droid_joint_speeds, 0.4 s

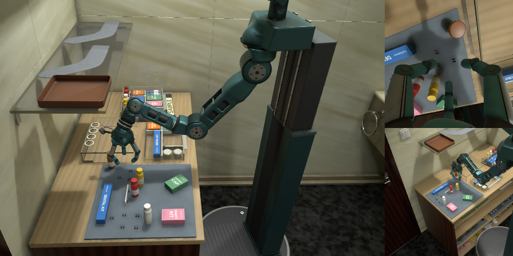R joints 15 30 87 27 -87 140, 576 -83 97, 0 -1 -100, -86 -51 1, 58, tips 0 -37 153, 32 19 152, -32 19 153. Torso joints 664. Base. Camera 592 1033 1014, -22 -79 -57, -97 24 4

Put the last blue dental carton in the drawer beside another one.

[-0.44, 0.47, -0.93, 0.08, 0.36, -0.29, 0.61, 0.000, 0.000, 0.000, 0.000, 0.000, 0.000, 0.000, 0.000, 0.000, 0.000, 0.000, 0.000, 0.000]
